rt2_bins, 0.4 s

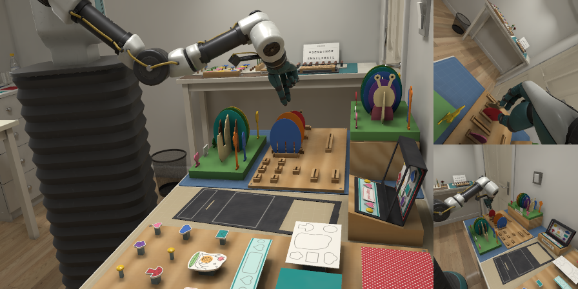R 609 -143 118, 24 5 -97, 20 97 10, 13, tips 15 33 125, 24 61 126, 6 61 126, -10 40 66, -22 39 60. Base. Camera 445 -1313 383, -4 95 -31, 100 1 -9

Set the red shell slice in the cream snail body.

0 141 134 116 131 128 129 219 128 128 128 128 128 128 128 128 128 128 128 128 128 128 128 128 128 128
